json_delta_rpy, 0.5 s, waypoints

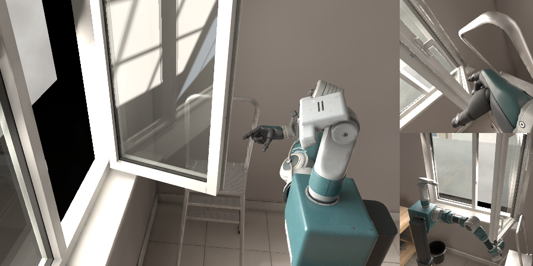R 153 -616 1166, 66 65 -37, 70 -71 0, 70, tips 15 -12 123, 15 102 125, 6 44 74, -10 40 66, -22 39 60. Camera 320 670 2041, 4 -84 -55, -100 -8 4

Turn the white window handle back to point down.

{"arm": {"position": {"x": 1.3, "y": -0.9, "z": -0.3}, "rotation": {"roll": -0.1, "pitch": -0.1, "yaw": 0.1}, "thumb": {"thumb_x": 0.1, "thumb_y": -0.1, "thumb_z": 0.0}, "index": {"index_x": 0.5, "index_y": 2.8, "index_z": -0.8}, "middle": {"middle_x": -0.1, "middle_y": 0.5, "middle_z": 0.3}, "ring": {"ring_x": 0.0, "ring_y": -0.6, "ring_z": -0.6}, "little": {"little_x": 0.4, "little_y": 0.1, "little_z": -0.4}}}
